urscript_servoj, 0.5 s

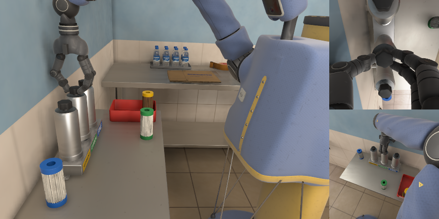R joints 146 7 -143 96 -43 51 3, 780 -37 241, 0 0 -100, -99 15 0, 30, tips 0 -28 176, 15 24 177, -15 24 177. Torso joints 464. Base. Camera 583 807 511, -13 -91 -39, -99 12 5
servoj([2.5501, 0.1265, -2.4904, 1.6802, -0.7439, 0.8880, 0.0519])
rq_move(206)
set_thumb([0.000, -0.028, 0.176])
set_index([0.015, 0.024, 0.177])
set_middle([-0.015, 0.024, 0.177])
set_torso([0.464])
set_base([0.000, 0.000, 0.0000])

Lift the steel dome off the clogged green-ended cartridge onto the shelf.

servoj([2.5810, 0.0947, -2.5493, 1.6880, -0.6477, 0.9099, -0.7840])
rq_move(230)
set_thumb([0.000, -0.001, 0.165])
set_index([0.015, 0.004, 0.170])
set_middle([-0.015, 0.006, 0.171])
set_base([0.000, 0.000, 0.0002])
